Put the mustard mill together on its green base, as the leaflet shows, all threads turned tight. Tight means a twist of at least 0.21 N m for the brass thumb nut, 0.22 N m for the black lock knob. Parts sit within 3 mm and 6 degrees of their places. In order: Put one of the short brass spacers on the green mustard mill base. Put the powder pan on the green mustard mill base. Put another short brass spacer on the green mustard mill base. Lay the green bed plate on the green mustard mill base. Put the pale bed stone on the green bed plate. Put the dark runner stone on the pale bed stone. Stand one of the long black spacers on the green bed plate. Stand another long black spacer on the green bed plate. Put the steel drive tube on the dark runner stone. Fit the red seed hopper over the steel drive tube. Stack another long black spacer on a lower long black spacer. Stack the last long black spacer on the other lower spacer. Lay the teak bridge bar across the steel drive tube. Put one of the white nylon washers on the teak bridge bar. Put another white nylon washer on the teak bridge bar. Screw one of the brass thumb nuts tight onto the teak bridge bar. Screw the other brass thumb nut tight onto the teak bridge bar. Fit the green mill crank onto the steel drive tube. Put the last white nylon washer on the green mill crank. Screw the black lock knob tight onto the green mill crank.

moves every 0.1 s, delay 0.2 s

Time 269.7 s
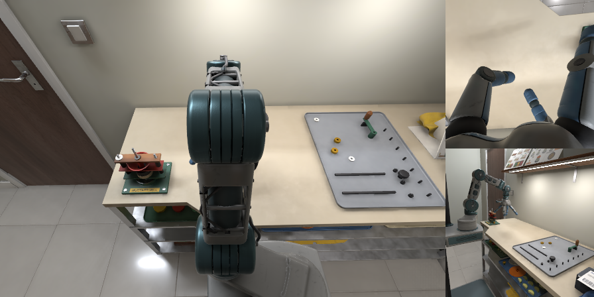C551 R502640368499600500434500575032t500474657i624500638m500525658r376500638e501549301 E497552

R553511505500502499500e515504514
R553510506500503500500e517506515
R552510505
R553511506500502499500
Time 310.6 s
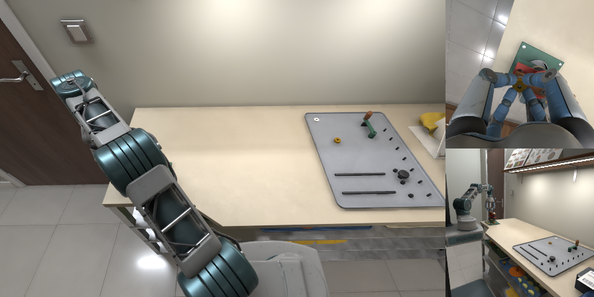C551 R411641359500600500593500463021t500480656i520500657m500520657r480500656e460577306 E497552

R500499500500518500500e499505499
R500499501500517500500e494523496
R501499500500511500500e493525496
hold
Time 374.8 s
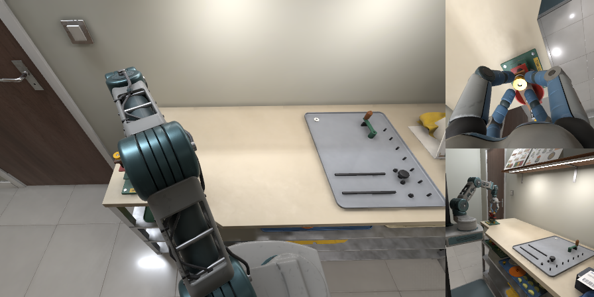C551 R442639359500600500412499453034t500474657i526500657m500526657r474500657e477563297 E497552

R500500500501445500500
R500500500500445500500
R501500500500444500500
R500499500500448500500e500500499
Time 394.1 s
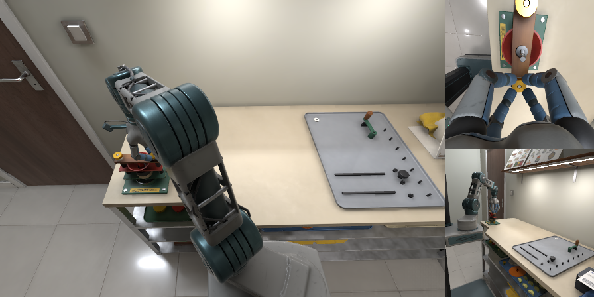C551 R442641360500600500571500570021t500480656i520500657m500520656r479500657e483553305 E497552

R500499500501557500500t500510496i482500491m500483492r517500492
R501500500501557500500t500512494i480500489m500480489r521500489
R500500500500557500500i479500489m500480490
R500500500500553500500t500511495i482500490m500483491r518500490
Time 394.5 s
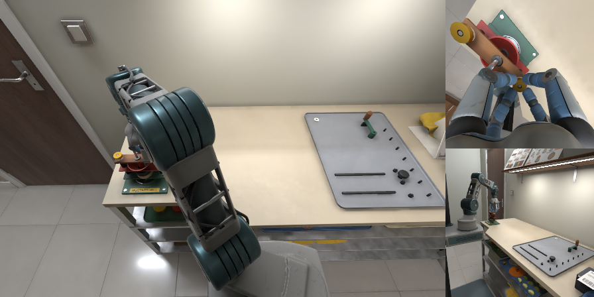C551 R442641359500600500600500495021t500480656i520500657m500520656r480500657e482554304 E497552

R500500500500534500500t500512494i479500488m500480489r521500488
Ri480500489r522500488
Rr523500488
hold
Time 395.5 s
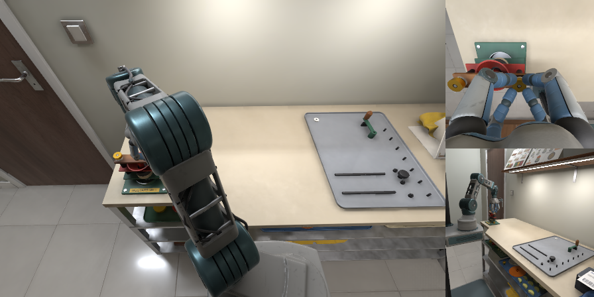C551 R442641359500600500574500432023t500479656i520500657m500521657r478500657e481554303 E497552

R501501501500445500500t500497500i504500500m500503500r497500500
R501500500500445500500t500498500i504500500m500503500r498500500
R500500499500444500500t500498501i503500501m500502501
R500500500500444500500t500498501m500502501r499500500
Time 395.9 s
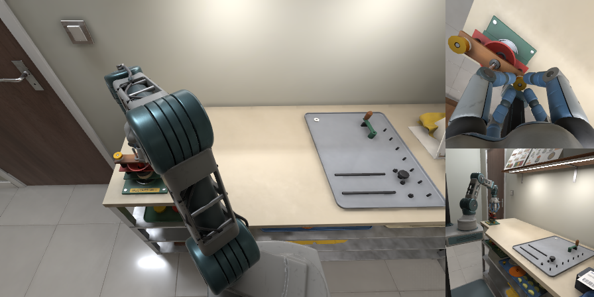C551 R442640360500600500600500499028t500476656i523500657m500524657r475500657e482554303 E497552

R500500501500445500500
R501500500500445500500i501500500
R500500500499444500500
R500500500499444500500
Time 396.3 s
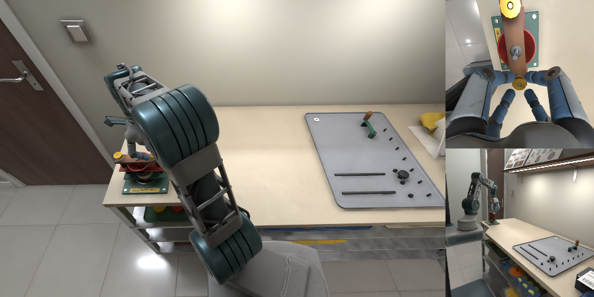C551 R442640360500600500568500573033t500474657i526500657m500526657r474500657e484553305 E497552

R501500500500448500500e502500502
R501500500500468500500
R500499499500489500500
R500500500500498500500
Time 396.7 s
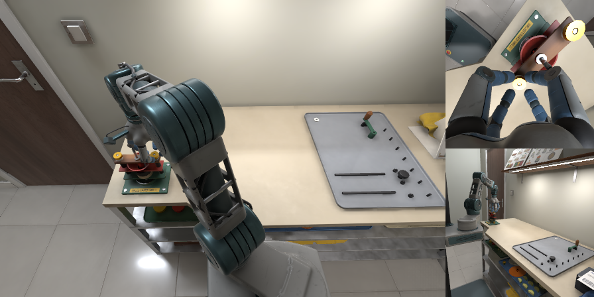C551 R442640359500600500494500600033t500474657i526500657m500526658r474500657e485552306 E497552

R500500500
hold
Rt500504500i495500500m500495500r504500500
R500503500
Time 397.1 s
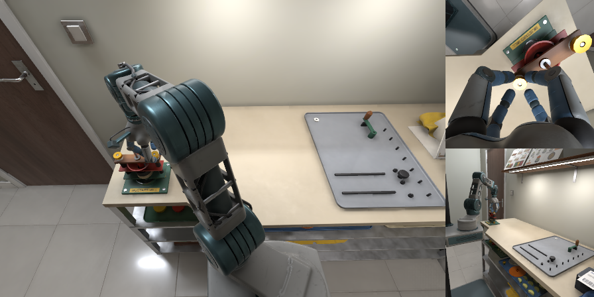C551 R442639359500600500483500599033t500474657i527500657m500526658r474500657e486552307 E497552

R500506500500504500500t500504500i495500500m500495500r504500500
R500504500500523500500t500504500i495500500m500495500r504500500
R500501500500544500500t500503499i496500498m500495498r504500498
R500501501500554500500t500509495i485500492m500483491r515500492
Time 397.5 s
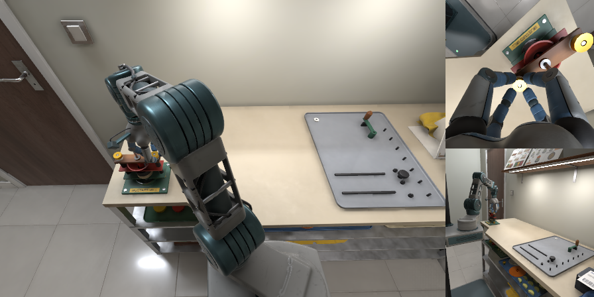C551 R442641359500600500490500599026t500478657i522500658m500522658r477500657e485552307 E497552

R500501500500556500500t500515491i475500485m500474484r524500486
R501500500500556500500t500517490i474500484m500472483r527500484
R501499500500557500500
R499499498500557500500t500519490i476500485m500476485
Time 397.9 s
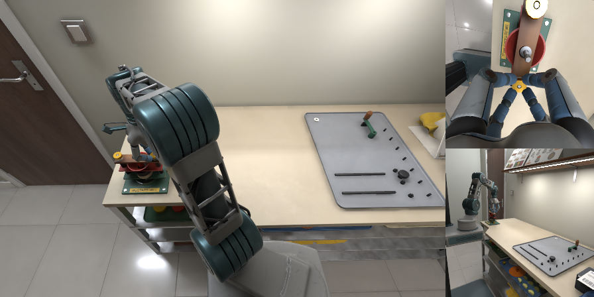C551 R442641360500600500563500578022t500479656i519500656m500519657r479500657e484553306 E497552

R500499499500556500500
R500499499500556500500
R500499500500558500500t500517492i474500485m500473484
R500500500500558499500
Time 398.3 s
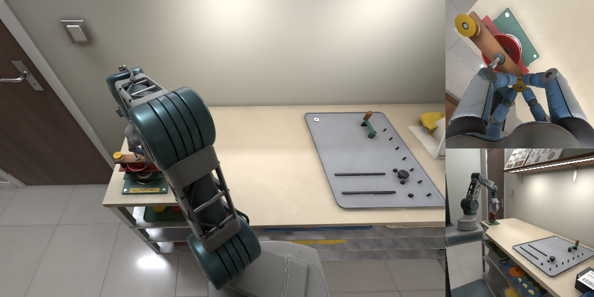C551 R442641359500600500600500507021t500480656i520500656m500520657r480500656e482554304 E497552

R500500500500554499500
R500500500500534500500
R500500500500514500500
hold
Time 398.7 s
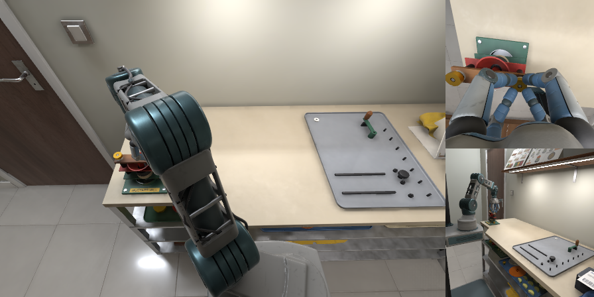C551 R442641359500600500576500435021t500480656i520500657m500520657r480500656e481554303 E497552

hold
Rt500512494i479500488m500478488r519500489
Rt500504498i492500497m500492497r507500497
Rt500499500i501500500m500501500r499500500
R501501500500502500500t500497500i503500500m500503500r497500500
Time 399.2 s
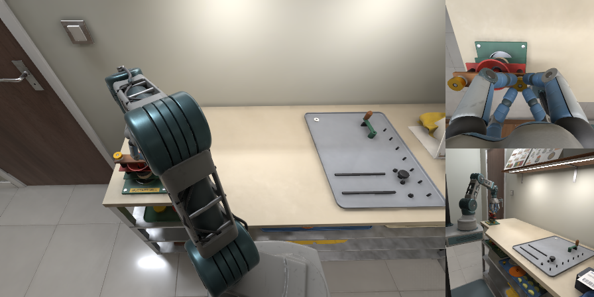C551 R441641359500600500573500432021t500480656i521500657m500521657r480500656e481554303 E497552

Rt500497500
hold
Rr499500500
hold
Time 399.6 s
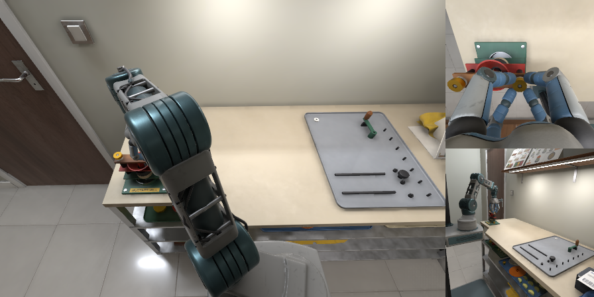C551 R442641359500600500572500431028t500477656i524500657m500524657r477500656e481554303 E497552

Rt500501500
Rt500500501i501500500m500502500
Rt500499501i502500500r499500501
Rt500495500i505500500m500505500r495500500
Rt500495500r495500501
Rt500496500r495500500
Ri502500500m500502500
hold
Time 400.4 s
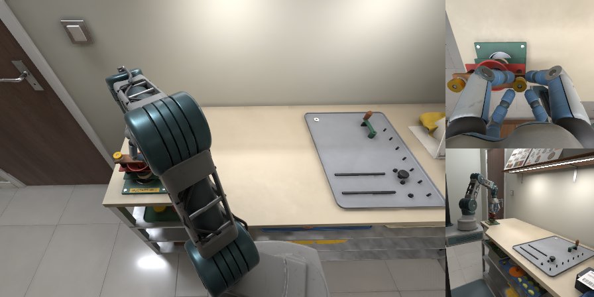C551 R442641359500600500572500431037t500472657i528500657m500528657r473500657e481554303 E497552

Rt500499500
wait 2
R501490501t500501500i497500499m500497499r502500500
R503482501t500508497i488500495m500487495r511500496
R512483503500496500500t500502499i496500499m500496498r503500499
R523490506500492500500t500508497i488500495m500487495r512500495
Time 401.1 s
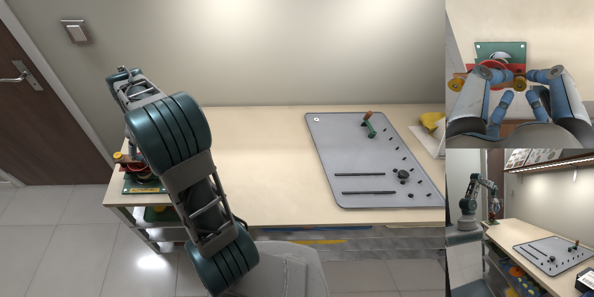C551 R442640360500600500572500431040t500470657i529500657m500530657r470500657e481554303 E497552

R536496511500487500500t500499501i501500501m500500501r500500501e514495498
R547501514500482500500t500506498i491500496m500490496r510500496
R555503515500477500500t500498501i502500502m500502502r498500502
R560504517500475500500t500496503i508500504m500509504r493500504
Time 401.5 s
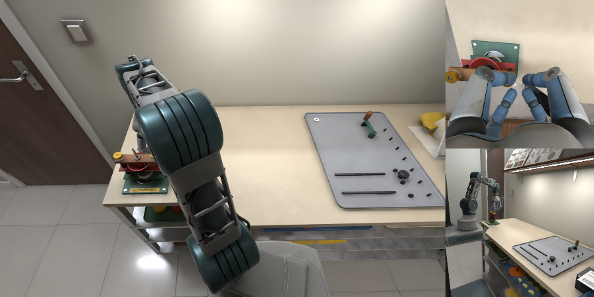C551 R451635362500600500580500439023t500477655i519500653m500519653r480500654e486552302 E497552

R561503518500473499500t500495503r491500504
R561503518500471499500
R561504518500469499500i502500501
R562504518500468500500
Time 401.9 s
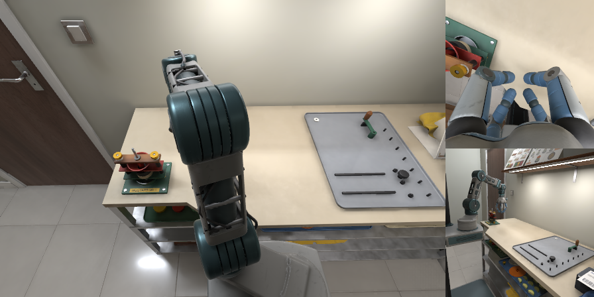C551 R476636370500600500596500472032t500474657i525500657m500524657r476500657e496549303 E497552

R561504517500468500500
R560503517500467499500
R559503517500467499500
R559504517500467500500
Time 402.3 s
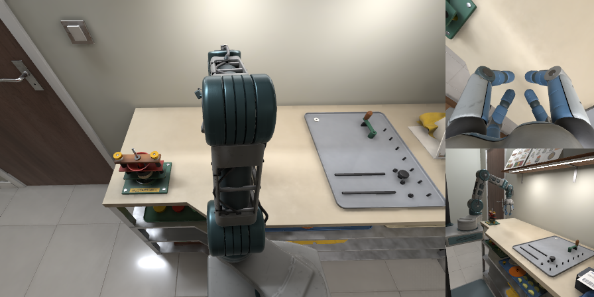C551 R502638377499600500598501518035t500473657i527500658m500527658r473500657e506549309 E497552

R559504517500467500500
R559503517500467499500e525506523
R558503517500467499500
R558504517500467499500
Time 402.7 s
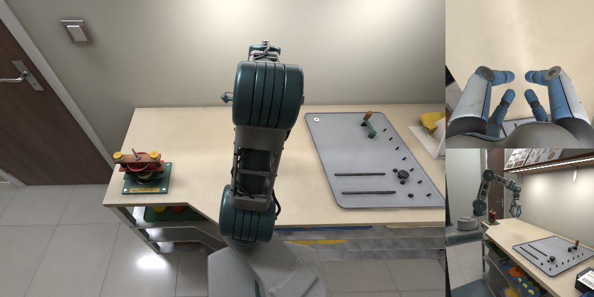C551 R528640385499600500578501563035t500473657i527500658m500527658r473500657e517549318 E497552

R559504517500467500500
R560504517500467500500
R560503517501467500500
R560503517501468500500
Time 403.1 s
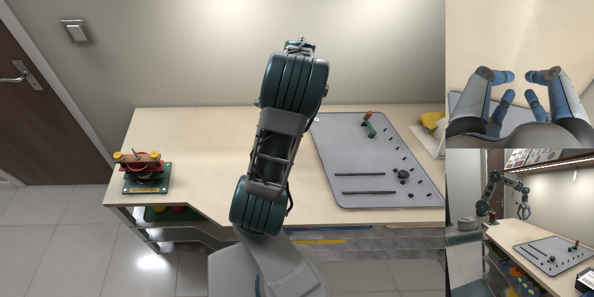C551 R553641392500600499538501592035t500473657i527500658m500527658r473500657e531552328 E497552

R561504518501468499500
R561504518500469499500
R561504518500470500500
R561504517501471500500
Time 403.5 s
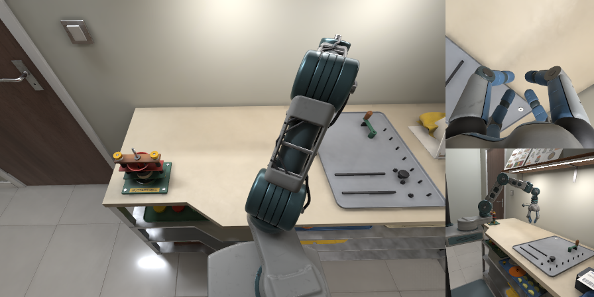C551 R579642400500600500491500600035t500473657i527500658m500527658r473500657e548557338 E497552

R561504517501473500500
R559504517501474500500
R553504516501478499500
R545504514501483499500
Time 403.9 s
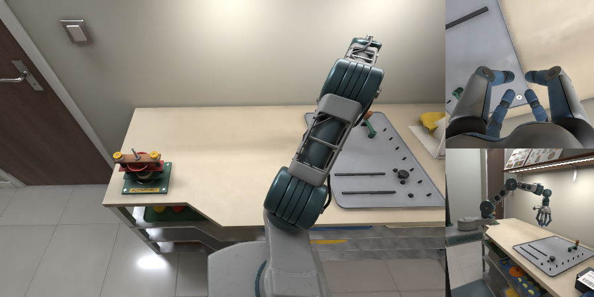C551 R606644408499600499450500586035t500473657i527500658m500527658r473500657e569567348 E497552

R531507510501488500500
R520510506501493500500
R509507503
hold
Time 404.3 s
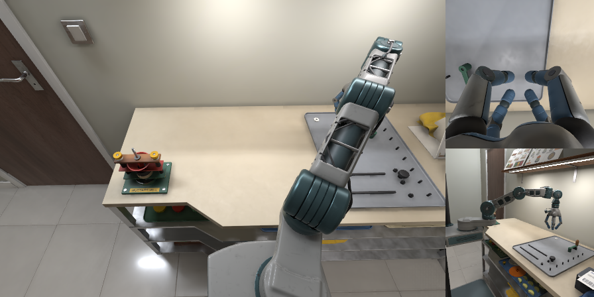C551 R625646413500600499428500570035t500473657i527500658m500527658r473500657e586583353 E497552

hold
hold
hold
B494500500
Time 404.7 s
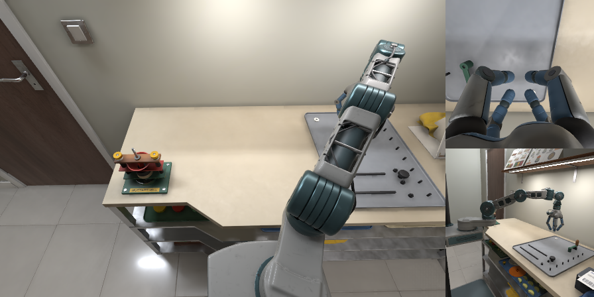C551 R627648414500600500427500568035t500473657i527500658m500527658r473500657e588585354 E497552

B484500500
B474500500
B464500501
B455500501
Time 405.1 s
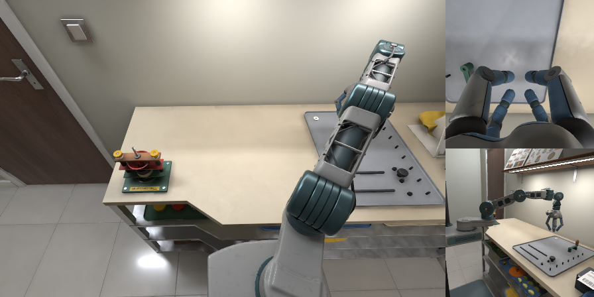C551 R627648414500600500427500568035t500473657i527500658m500527658r473500657e588585353 E497552

R500499499 B448500501
B442500500
B438500500
B436500500
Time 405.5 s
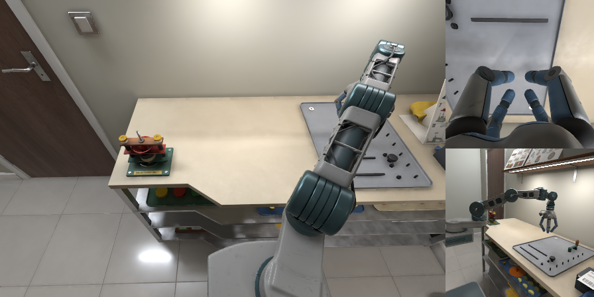C551 R627648414500600500427500568035t500473657i527500658m500527658r473500657e588585354 E497552

B436500500
B438500500
B441500500
B446500500
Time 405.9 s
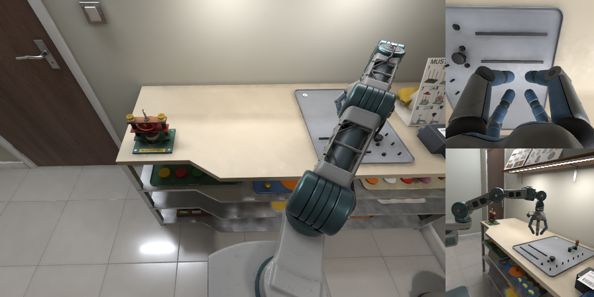C551 R627648414500600500427500568035t500473657i527500658m500527658r473500657e588585354 E497552

B454500500
B463500500
B472500500
B482500500
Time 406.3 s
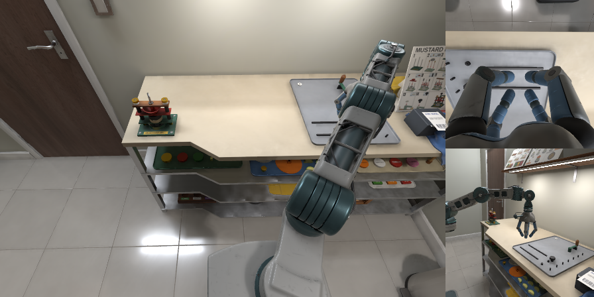C551 R627648414500600500427500568035t500473657i527500658m500527658r473500657e588585354 E497552

B493500499
B499500494
B501500484
B501500472
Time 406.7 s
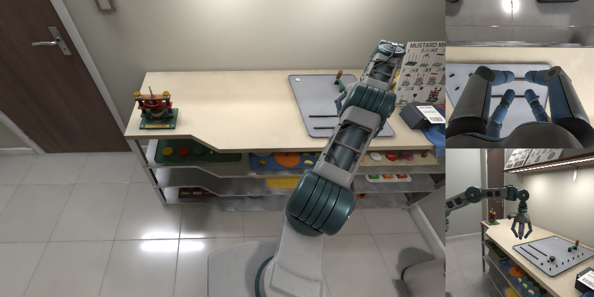C551 R627648414500600500427500568035t500473657i527500658m500527658r473500657e588585354 E497552

R503500499 B500500462
R502500499 B500500454
B500500446
B500500439
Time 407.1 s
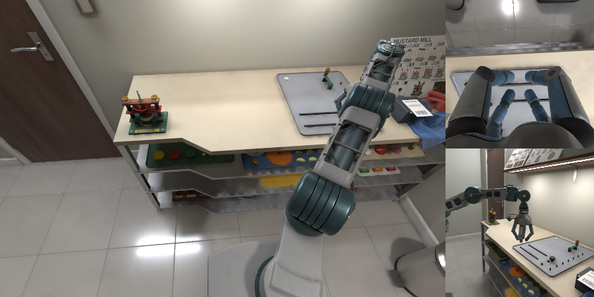C551 R628648414500600500427500568035t500473657i527500658m500527658r473500657e588586354 E497552

R501500500 B500500434
B501500429
B500500425
R501500499 B500500423
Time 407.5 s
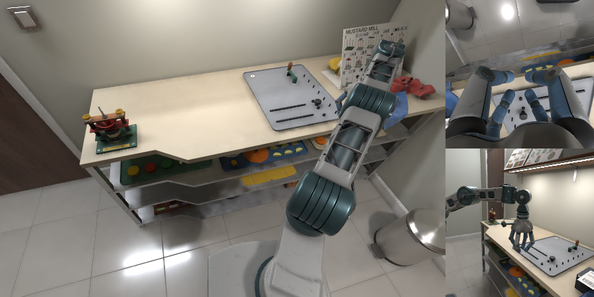C551 R628648414500600500427500568035t500473657i527500658m500527658r473500657e588585354 E497552

B500500423
R500500500 B500500424
B500500426
B500500430
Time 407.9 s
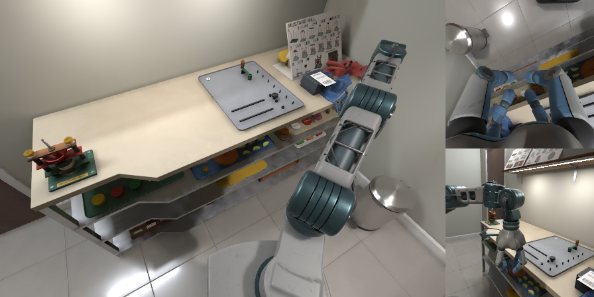C551 R628648414500600500427500568035t500473657i527500658m500527658r473500657e588585354 E497552

B500500436
B500500443
B500500451
R499500501 B500500460
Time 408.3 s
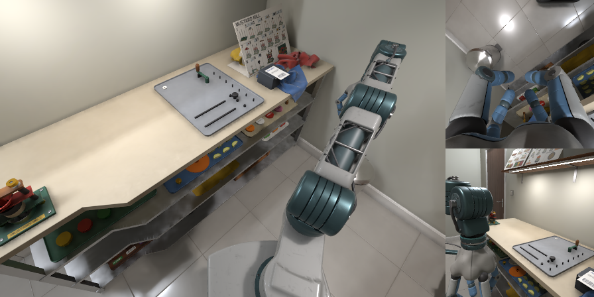C551 R628648414500600500427500568035t500473657i527500658m500527658r473500657e588586354 E497552

B500500469
R498500501 B500500479
B500500490
R498499501 B503500501
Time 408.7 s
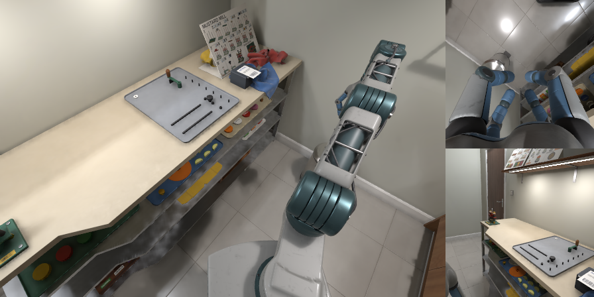C551 R628648414500600500427500568035t500473657i527500658m500527658r473500657e588586354 E497552

B509500512
B516501523
B524501533
R498501501 B532501541
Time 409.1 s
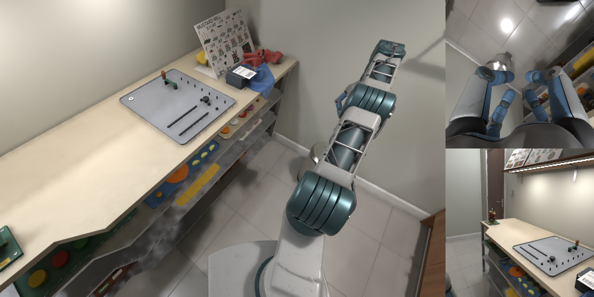C551 R627648414500600500427500568035t500473657i527500658m500527658r473500657e588585354 E497552

R499501501 B539502549
B545503558
R498500501 B550503564
R498500501 B554503568
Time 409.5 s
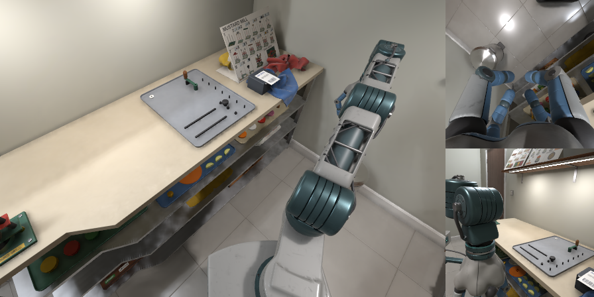C551 R627648414500600500427500568035t500473657i527500658m500527658r473500657e588585354 E497552

B557504572
B559504575
B560504575
B559504574
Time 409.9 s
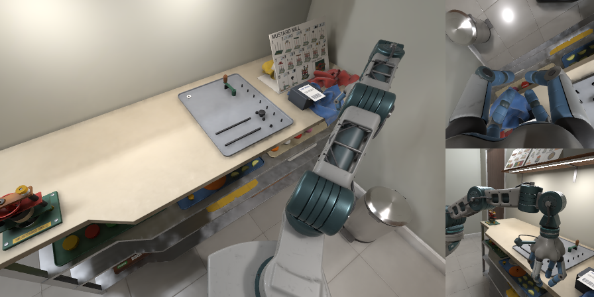C551 R627648414500600500427500568035t500473657i527500658m500527658r473500657e587585354 E497552

B557504573
B554504569
B550504563
B545503556
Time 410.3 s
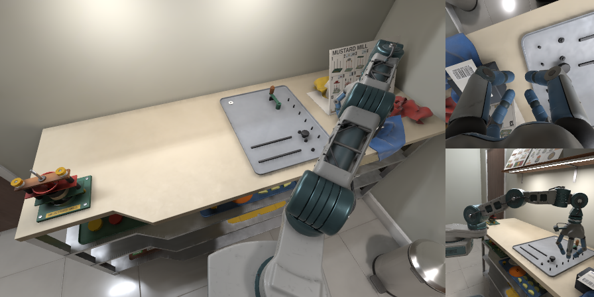C551 R627648414500600500427500568035t500473657i527500658m500527658r473500657e587585354 E497552

R501499499 B539502548
B532502540
B525502532
B517501520
